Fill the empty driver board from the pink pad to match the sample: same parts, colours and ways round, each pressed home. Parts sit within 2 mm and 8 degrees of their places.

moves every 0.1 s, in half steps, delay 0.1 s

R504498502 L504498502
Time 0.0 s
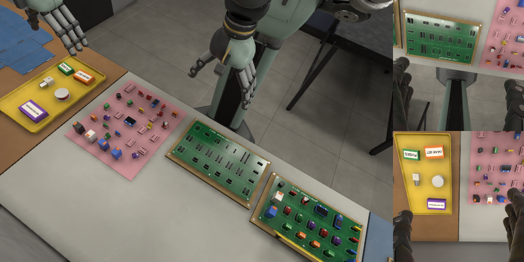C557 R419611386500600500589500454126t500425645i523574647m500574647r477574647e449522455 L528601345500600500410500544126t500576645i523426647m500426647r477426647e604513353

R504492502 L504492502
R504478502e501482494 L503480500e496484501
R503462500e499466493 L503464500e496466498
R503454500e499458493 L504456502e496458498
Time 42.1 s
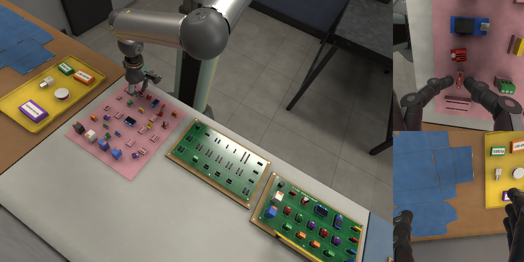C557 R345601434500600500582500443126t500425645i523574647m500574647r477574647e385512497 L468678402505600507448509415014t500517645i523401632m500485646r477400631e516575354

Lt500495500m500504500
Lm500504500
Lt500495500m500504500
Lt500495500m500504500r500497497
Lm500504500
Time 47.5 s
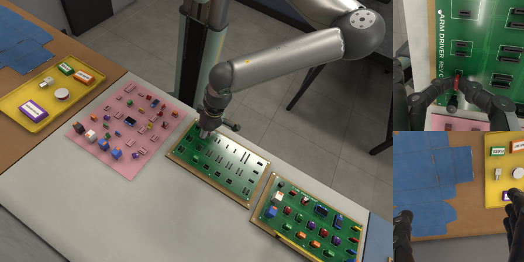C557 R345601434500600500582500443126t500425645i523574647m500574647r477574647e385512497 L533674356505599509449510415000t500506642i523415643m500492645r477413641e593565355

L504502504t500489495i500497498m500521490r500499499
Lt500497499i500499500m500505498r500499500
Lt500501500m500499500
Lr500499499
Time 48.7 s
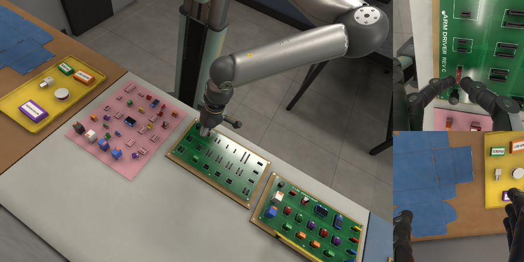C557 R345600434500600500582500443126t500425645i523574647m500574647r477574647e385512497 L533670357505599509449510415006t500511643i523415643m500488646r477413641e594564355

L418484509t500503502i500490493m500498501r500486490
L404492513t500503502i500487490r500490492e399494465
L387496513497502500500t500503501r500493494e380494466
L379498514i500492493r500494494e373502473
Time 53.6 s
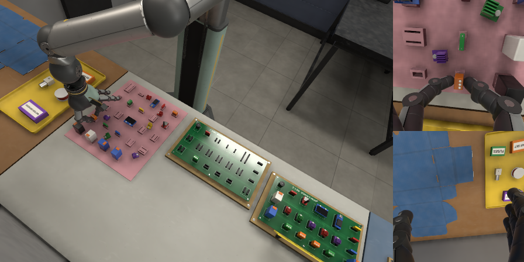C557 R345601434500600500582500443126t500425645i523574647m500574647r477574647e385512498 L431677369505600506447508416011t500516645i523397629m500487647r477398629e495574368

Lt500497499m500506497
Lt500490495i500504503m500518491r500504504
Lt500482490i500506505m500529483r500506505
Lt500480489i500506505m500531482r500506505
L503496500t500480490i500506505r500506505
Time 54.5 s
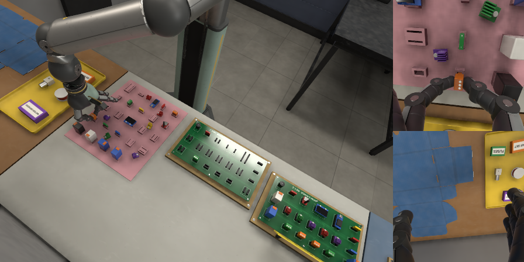C557 R345601434500600500582500443126t500425645i523574647m500574647r477574647e385512498 L431675368505600506447508416006t500513644i523407637m500490646r477407637e495572367

L531454487i500505503r500504503
L554456479i500503502r500505503e546468461
L574464470e562460456
L596476460i500502501r500501500e578456450
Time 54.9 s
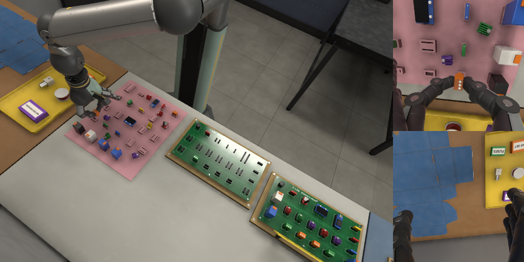C557 R345601434500600500582500443126t500425645i523574647m500574647r477574647e385512498 L435668367504600506447507416006t500513644i523413641m500490646r477411640e503566361

L610488457i500501500r500501500e591468451
L617494452r500502501e601480454
L617498452i500502501r500504502
L620500452500498500500i500504502r500504502
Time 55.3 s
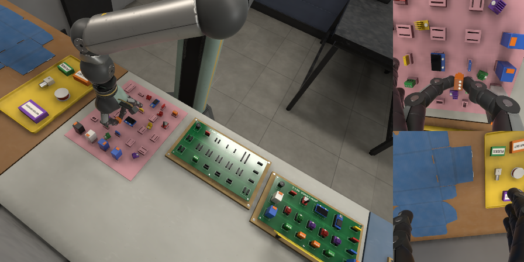C557 R345600434500600500582500443126t500425645i523574647m500574647r477574647e385511498 L459663356504600506447507416006t500513644i523415642m500490646r477415642e523559350

L618498451
L620498449r500503501
L618500451
L617500452i500502501r500503501
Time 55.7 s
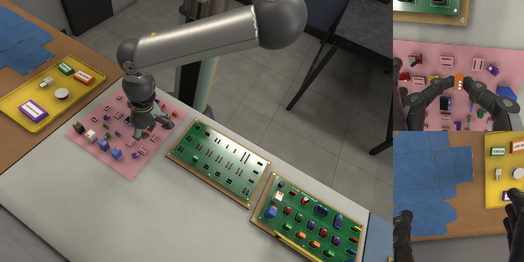C557 R345601434500600500582500443126t500425645i523574647m500574647r477574647e385511498 L485663345504600506447507415006t500513644i523419644m500490646r477419644e548557345

L617498452
L615498454
L608500456
L600502459
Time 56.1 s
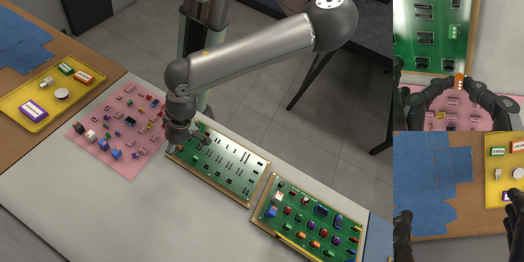C557 R345601434500600500582500443126t500425645i523574647m500574647r477574647e385511498 L510663335504600506447507415006t500513644i523420645m500490646r477422645e571557347

L583506465500498500500
L568512473
L546520482
L528522490
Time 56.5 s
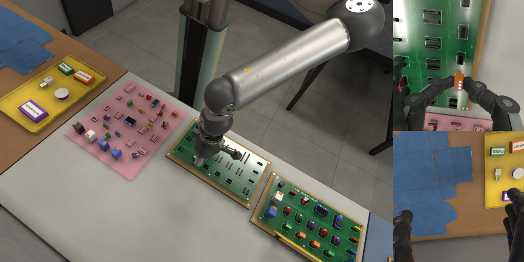C557 R345600434500600500582500443126t500425645i523574647m500574647r477574647e385511497 L529665326503600506448507415006t500513644i523420645m500490646r477422645e585558351

L511518497
L503512500
L500504503
hold
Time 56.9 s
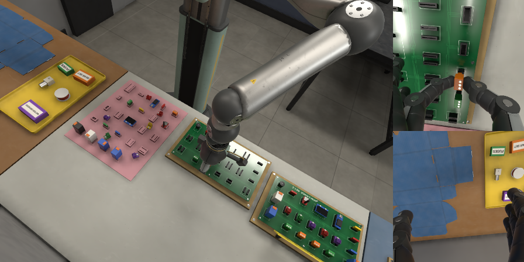C557 R345601434500600500582500443126t500425645i523574647m500574647r477574647e385511497 L533670325503600506448507415006t500513644i523420645m500490646r477422645e586560352

hold
hold
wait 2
L497498503
hold
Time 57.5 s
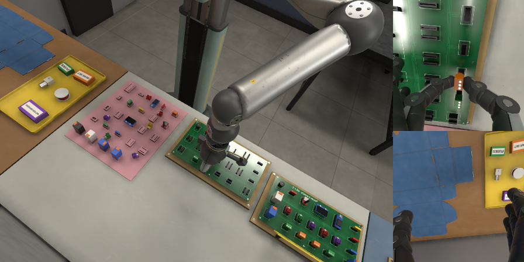C557 R345601434500600500582500443126t500425645i523574647m500574647r477574647e385511497 L533670325504600506448507415006t500513644i523420645m500490646r477422645e586560352

hold
hold
L499498501501502499500
L497498500504502498500
L497500500504502498500
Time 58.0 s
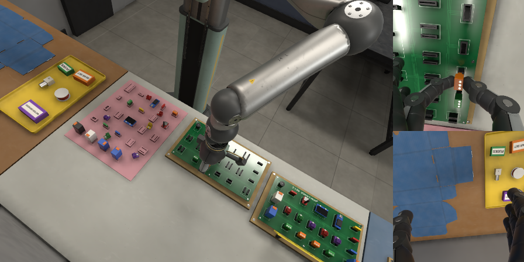C557 R345601434500600500582500443126t500425645i523574647m500574647r477574647e385511497 L532670325504600506448508415006t500513644i523420645m500490646r477422645e585560351

L499506501
L500510503
L501510501
L501510501
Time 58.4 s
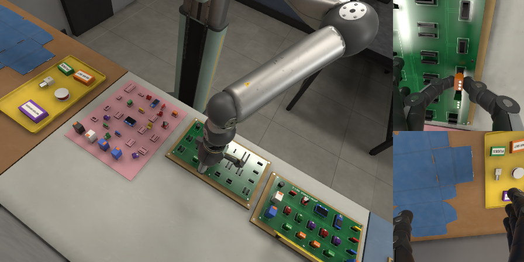C557 R345601434500600500582500443126t500425645i523574647m500574647r477574647e385511497 L531671325505600508447510416005t500513644i523420645m500490646r477422645e583561351

L503514503
L502518504
L502522504
L504522504501500499500
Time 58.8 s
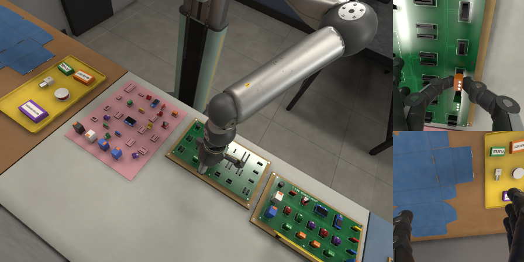C557 R345601434500600500582500443126t500425645i523574647m500574647r477574647e385511497 L531672325505600508447509416005t500512643i523420645m500489646r477422645e583561350

L504520504
L506524505
L501500501500500500500
hold
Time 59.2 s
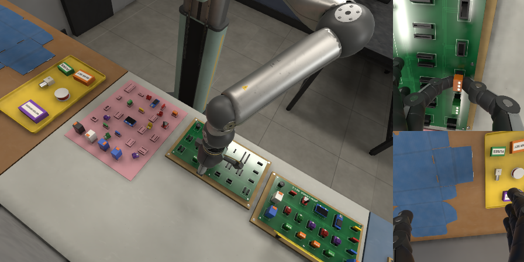C557 R345601434500600499582500443126t500425645i523574647m500574647r477574647e385511497 L531673325505600508447509416005t500512643i523420645m500489645r477422645e582562350

L501502501
hold
hold
hold
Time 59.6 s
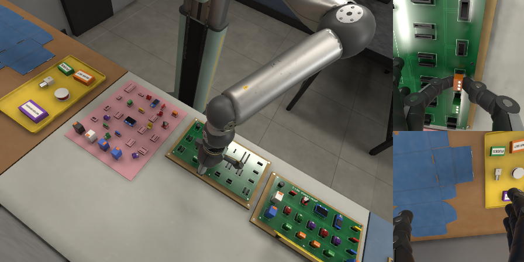C557 R345601434500600500582500443126t500425645i523574647m500574647r477574647e385511497 L531673325505600508447510416005t500512643i523420645m500489646r477422645e582562350

L502502504t500486494i500501500m500525488
L502504504t500495498m500509497
Lt500501500i500499500m500500501
L502502504i500499500m500499500
Lt500501500
L503498503m500499499
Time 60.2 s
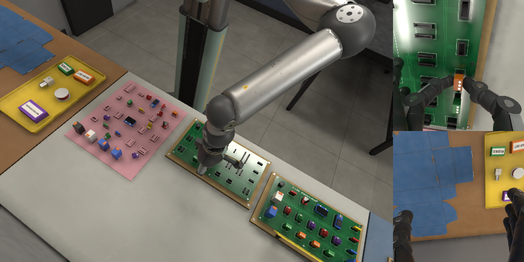C557 R345601434500600500582500443126t500425645i523574647m500574647r477574647e385511497 L531673325505600508447509416009t500514644i523420645m500488647r477422645e583562350

L503492503t500503500m500497500
L500484503t500508500i500493496m500492500r500492496
L499474504t500512500i500488493m500490500r500484491
L496466507t500510501i500487492r500483490
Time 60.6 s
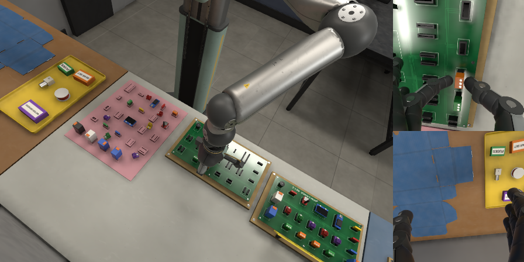C557 R345601434500600500582500443126t500425645i523574647m500574647r477574647e385511497 L532671325505600508447510416018t500519644i523417643m500483646r477419643e583561351

L484468523t500505501i500487491r500484490
L469476542t500501501i500489492r500490492
L455484564i500491493r500493494
L445490577499500501500i500494495r500496496
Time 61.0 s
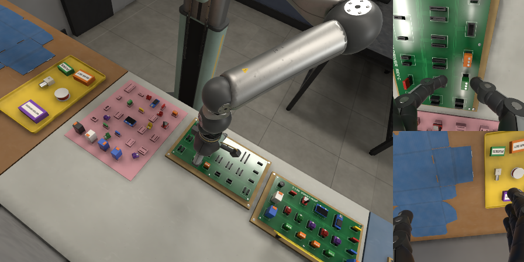C557 R345600434500600500582500443126t500425645i523574647m500574647r477574647e385511497 L527665332505600508447510416031t500525645i523402633m500477646r477401632e584559351

L436494591496500502500e463500487
L429496598494498503500r500498499e450498484
L427498601496498504500e437502483
L428498602496498504500i500498498e426506483
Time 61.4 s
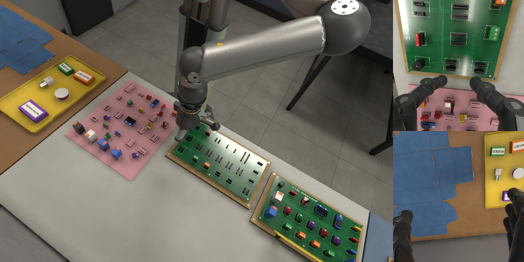C557 R345601434500600500582500443126t500425645i523574647m500574647r477574647e385511497 L514664348504600505447506415031t500525645i523399631m500477646r477398629e577559349

L429498601496498504500e416508485
L429498601496498504500e402508489
L432498595496498504500
L436498591496498504500
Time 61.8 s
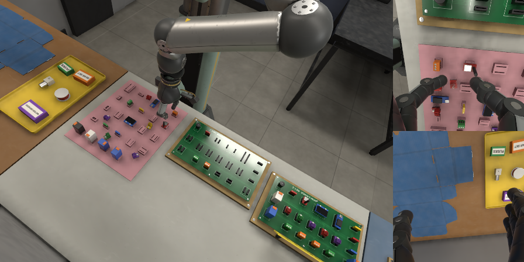C557 R345600434500600500582500443126t500425645i523574647m500574647r477574647e385511497 L496664373501600501449501414031t500525645i523399631m500477646r477397629e559560345

L444502582494500503500
L453504569494500503500
L467512551497498503500
L480518531
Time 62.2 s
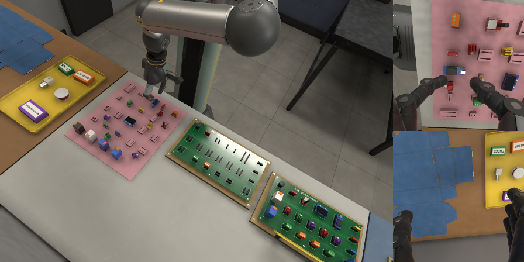C557 R345601434500600500582500443126t500425645i523574647m500574647r477574647e385511497 L485665388499600497449497414031t500525645i523399631m500477646r477397629e536563347

L492520515499500501500
L502516504
L504510501
hold
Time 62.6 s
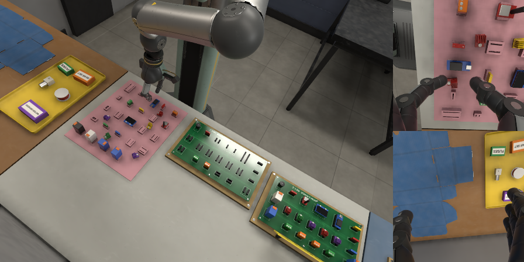C557 R345601434500600500582500443126t500425645i523574647m500574647r477574647e385511497 L482669392499600496450496414031t500525645i523399631m500477646r477397629e530567348

hold
L503498500
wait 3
L504498498
hold
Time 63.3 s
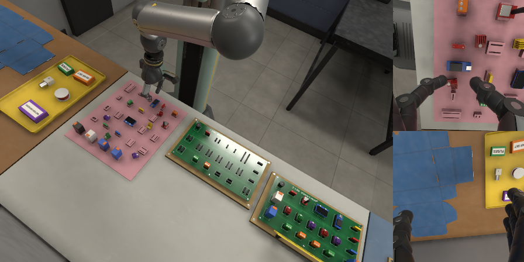C557 R345601434500600500582500443126t500425645i523574647m500574647r477574647e385511497 L482669392498600496450496414031t500525645i523399631m500477646r477397629e530568348

hold
hold
L504512498
L507522495
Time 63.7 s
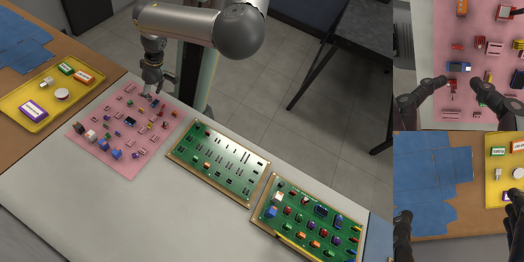C557 R345601434500600500582500443126t500425645i523574647m500574647r477574647e385511497 L482669392498600496450496414031t500525645i523399631m500477646r477397629e531567348

L507526495
L504526498e501510499
L504522501
L501512501
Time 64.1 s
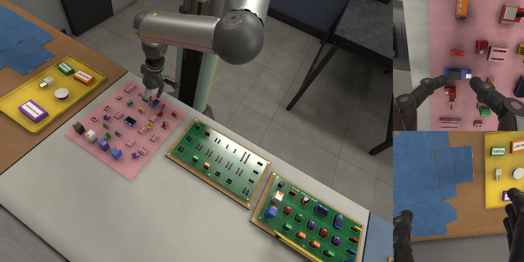C557 R345601434500600500582500443126t500425645i523574647m500574647r477574647e385511497 L483674391498600496450496414031t500525645i523399631m500477646r477397629e531571348

L503506500
hold
hold
hold
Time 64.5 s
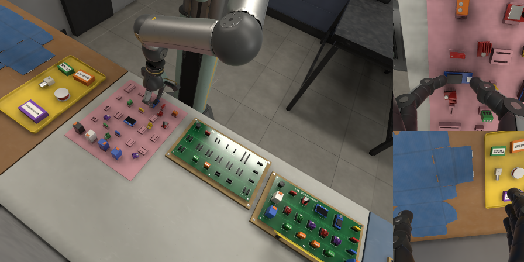C557 R345601434500600500582500443126t500425645i523574647m500574647r477574647e385511497 L483677391498600496450496414031t500525645i523399631m500477646r477397629e531572348

Lt500496500i500498498m500503500
Lt500495500m500504500
Lt500495500
Lt500495500m500499500
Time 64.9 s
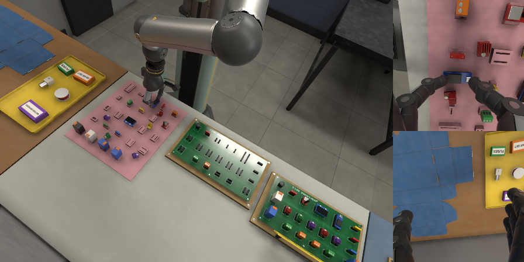C557 R345601434500600500582500443126t500425645i523574647m500574647r477574647e385511497 L483677391498600496450496414028t500523645i523399631m500478646r477397629e531572348

Lt500495500
Lt500495500
Lt500495500
Lt500495500
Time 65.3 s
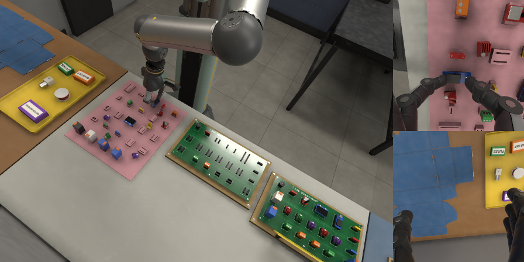C557 R345601434500600500582500443126t500425645i523574647m500574647r477574647e385511497 L483677391498600496450496414023t500518645i523399631m500477646r477397629e531571348

Lt500497499i500498498m500506499
Lt500496498i500500499m500510498r500502502
Lt500496498i500501500m500509498r500503503
Lt500494498i500501501m500509498
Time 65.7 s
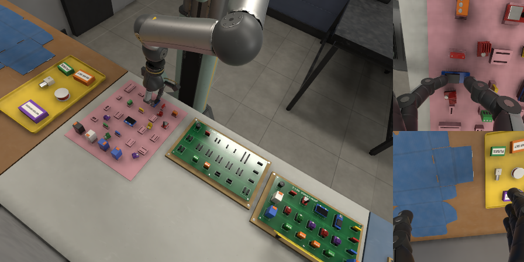C557 R345601434500600500582500443126t500425645i523574647m500574647r477574647e385511497 L483677391498600496450496414020t500517645i523401632m500479646r477398630e531571348

Lt500493497m500509497r500503503
L501500501t500492497i500499499m500510497r500503502
L501498501m500512496r500503502
Lt500491496i500501501m500513496r500502502
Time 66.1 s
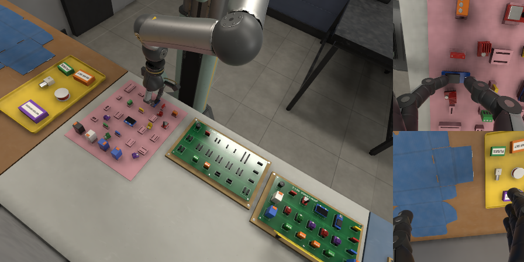C557 R345601434500600500582500443126t500425645i523574647m500574647r477574647e385511497 L483677391499600496450496414020t500517645i523403634m500479646r477403634e531571348

Lt500490496i500503502m500514495
L503496500t500489495i500504503m500516494r500499499
hold
Lt500488494i500504503m500518493r500501501
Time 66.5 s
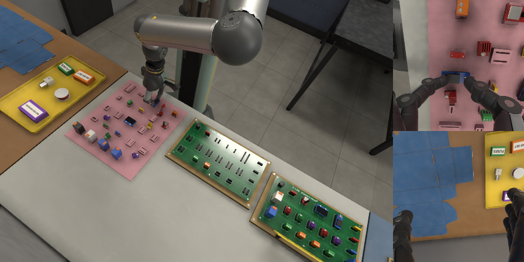C557 R345601434500600500582500443126t500425645i523574647m500574647r477574647e385511497 L483676391498600496450496414020t500517645i523406636m500479646r477405636e531571348

L501496501t500487495i500504503m500520493r500503502
Lt500486494m500521492r500504503
L501494501t500485494m500522491r500502502
L503488500t500484493m500523490r500503502
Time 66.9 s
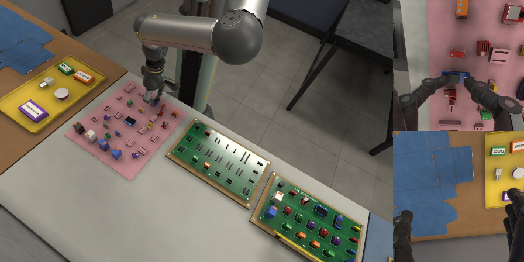C557 R345601434500600500582500443126t500425645i523574647m500574647r477574647e385511497 L483676391498600496450496414020t500517645i523409639m500479646r477408637e531571348

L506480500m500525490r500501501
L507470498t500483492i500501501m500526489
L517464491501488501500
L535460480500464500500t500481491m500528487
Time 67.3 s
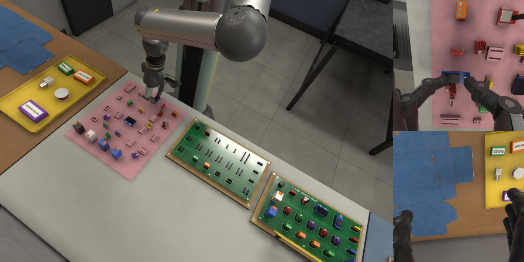C557 R345601434500600500582500443126t500425645i523574647m500574647r477574647e385511497 L484671390498600496451496413020t500517645i523410639m500479646r477410640e532568348

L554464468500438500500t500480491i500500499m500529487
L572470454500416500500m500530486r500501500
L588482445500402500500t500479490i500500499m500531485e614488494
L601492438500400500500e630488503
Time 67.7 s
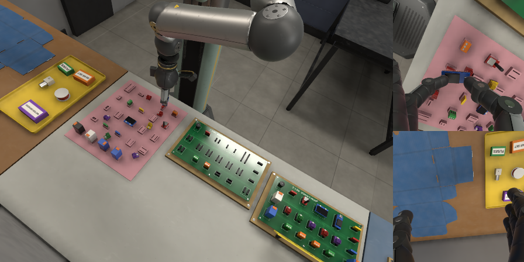C557 R345601434500600500582500443126t500425645i523574647m500574647r477574647e385511497 L496664382500600496500496400020t500516645i523413641m500479646r477411640e547564345

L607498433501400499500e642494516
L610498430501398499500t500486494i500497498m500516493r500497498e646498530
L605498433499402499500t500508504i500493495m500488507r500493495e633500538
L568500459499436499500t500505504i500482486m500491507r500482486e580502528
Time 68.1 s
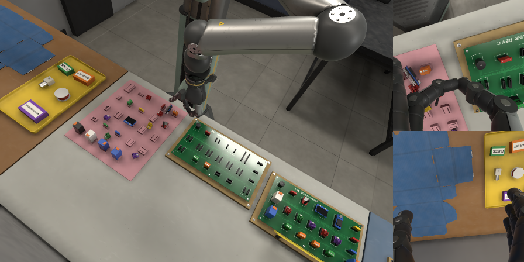C557 R345600434500600500582500443126t500425645i523574647m500574647r477574647e385511497 L519663367502600498569497428000t500507641i523415643m500494640r477415643e578562349

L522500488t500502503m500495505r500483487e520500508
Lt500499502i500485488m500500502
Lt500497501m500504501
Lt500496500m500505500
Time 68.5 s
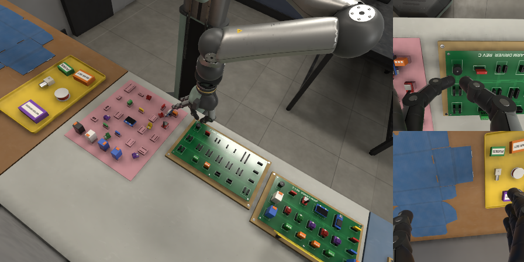C557 R345601434500600500582500443126t500425645i523574647m500574647r477574647e385512497 L525663364503600498581496442004t500510645i523402633m500488647r477401633e588562353

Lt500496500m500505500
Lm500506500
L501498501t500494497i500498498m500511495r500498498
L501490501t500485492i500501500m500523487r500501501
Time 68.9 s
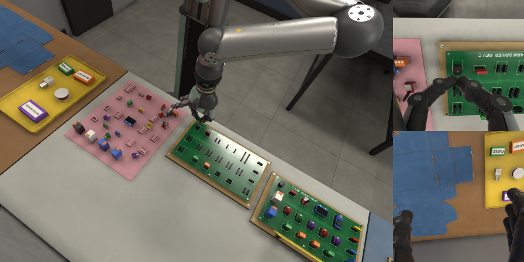C557 R345601434500600500582500443126t500425645i523574647m500574647r477574647e385511497 L525663364503600498581496442000t500507645i523401632m500492647r477400632e588562353

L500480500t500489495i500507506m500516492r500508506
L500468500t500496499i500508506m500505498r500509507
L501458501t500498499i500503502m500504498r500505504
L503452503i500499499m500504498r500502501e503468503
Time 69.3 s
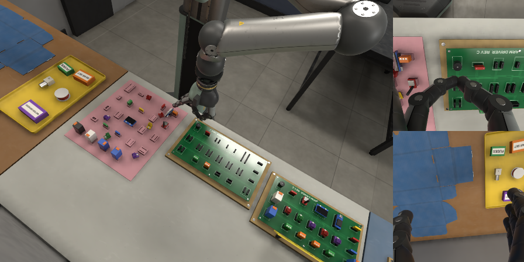C557 R345601434500600500582500443126t500425645i523574647m500574647r477574647e385512497 L525658364503600498581496442000t500506645i523408638m500493647r477407637e589561353

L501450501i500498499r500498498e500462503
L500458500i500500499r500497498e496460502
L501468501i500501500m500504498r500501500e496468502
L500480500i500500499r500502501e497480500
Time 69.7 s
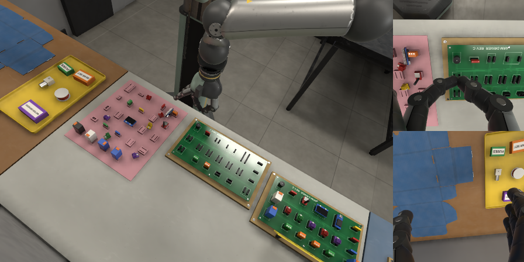C557 R345601434500600500582500443126t500425645i523574647m500574647r477574647e385512497 L525650364503600498581496442000t500507645i523407637m500493647r477407637e590554354

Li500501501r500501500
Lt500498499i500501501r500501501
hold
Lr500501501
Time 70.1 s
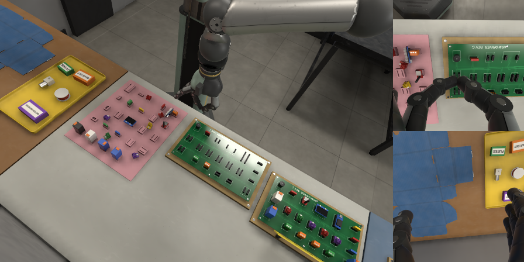C557 R345601434500600500582500443126t500425645i523574647m500574647r477574647e385511497 L525647364503600498581496442000t500507645i523409638m500492647r477408637e590551354

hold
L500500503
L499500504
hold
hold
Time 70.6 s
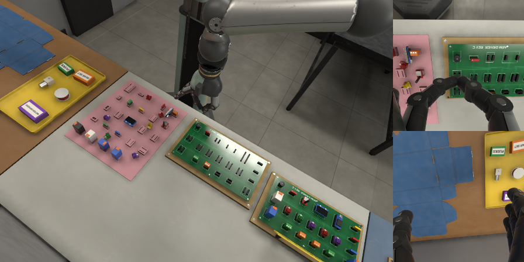C557 R345601434500600500582500443126t500425645i523574647m500574647r477574647e385511497 L525647364503600498581496442000t500507645i523409638m500492647r477409638e590551354

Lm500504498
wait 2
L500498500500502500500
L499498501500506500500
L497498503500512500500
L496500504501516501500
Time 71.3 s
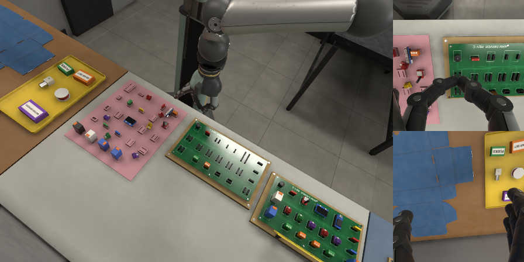C557 R345601434500600500582500443126t500425645i523574647m500574647r477574647e385511497 L525647364503600498580496441000t500507645i523409638m500492646r477409638e589551354

L493500505501520501500t500499499
L492498506501526501500m500503499e487490496
L489498506500532500500e481488494
L489498506500534500500e484490494
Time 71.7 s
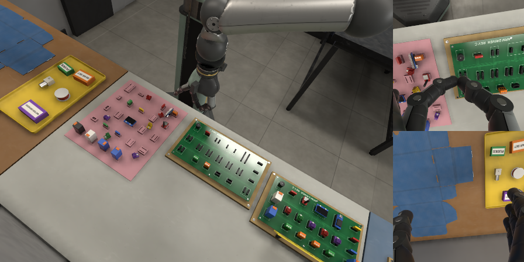C557 R345601434500600500582500443126t500425645i523574647m500574647r477574647e385511497 L523647364503600498572497430000t500507645i523409638m500492646r477409638e588550353

L488498508501538501500t500498499e486492495
L488498508501544501500e483490495
L488500508501546501500e480490495
L483498509501550501500e478488494
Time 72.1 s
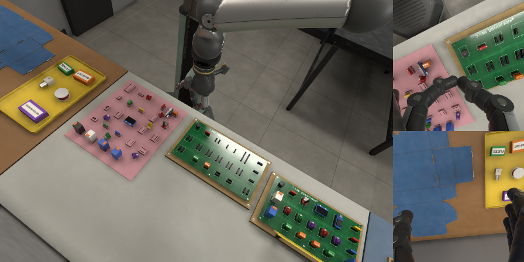C557 R345601434500600500582500443126t500425645i523574647m500574647r477574647e385512497 L520647366502600498550498413000t500507644i523409638m500492646r477409638e585548352

L482498511501556501500m500504498e480488492
L485500511501558501500e481488494
L485500511500560503500e476486497
L482498511500562503500e473484497
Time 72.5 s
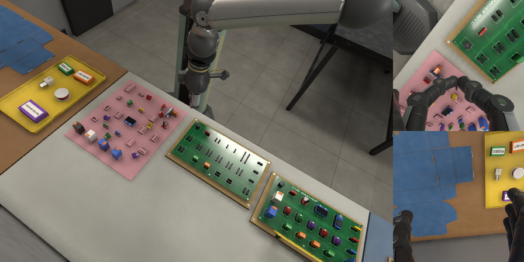C557 R345601434500600500582500443126t500425645i523574647m500574647r477574647e385511497 L516647368500600499507499400000t500507644i523409638m500493646r477409638e580546351

L482498511501566501500e474486495
L484498512501570501500e474486495
L484498512499570501500e474482495
L484498512499572501500e473482497
